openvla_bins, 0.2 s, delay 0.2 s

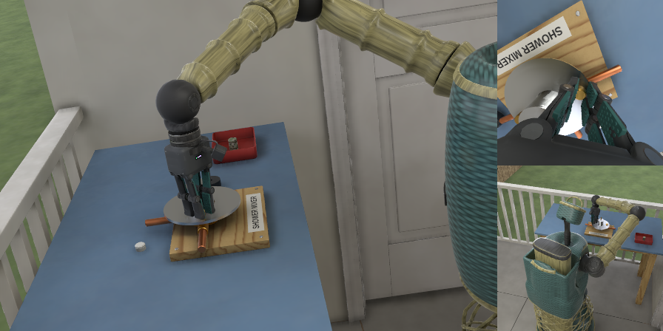R -104 85 1412, 14 91 39, -64 39 -66, 17. Base. Camera 702, -15 -91 -39

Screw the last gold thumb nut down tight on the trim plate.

128 128 128 140 206 162 0 128 128 128
